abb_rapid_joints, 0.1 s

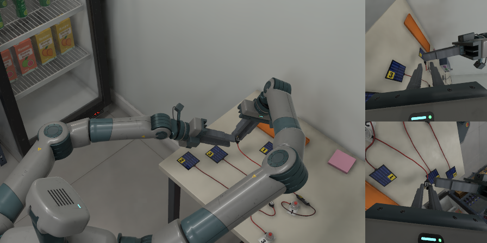R joints -37 124 24 75 143 -78 -9, 598 -519 90, 5 38 -92, -10 92 37, 16. L joints 90 -17 -89 68 -92 24 82, 568 -485 94, 10 -92 -39, -13 -40 91, 26. Torso joints 524. Camera -532 -294 1451, 66 -2 -75, 1 -100 3
T_ROB_R: MoveAbsJ [-37.0,124.1,23.6,75.3,143.4,-78.0,-9.1], vmax, fine, tool0;
T_ROB_R: g_MoveTo 15.9;
T_ROB_L: MoveAbsJ [90.3,-16.6,-89.1,67.6,-91.9,23.5,81.8], vmax, fine, tool0;
T_ROB_L: g_MoveTo 25.9;
Set_torso [523.7];

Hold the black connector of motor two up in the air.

T_ROB_R: g_MoveTo 0.0;
T_ROB_L: MoveAbsJ [88.5,-20.5,-88.0,61.6,-89.3,24.3,76.4], vmax, fine, tool0;
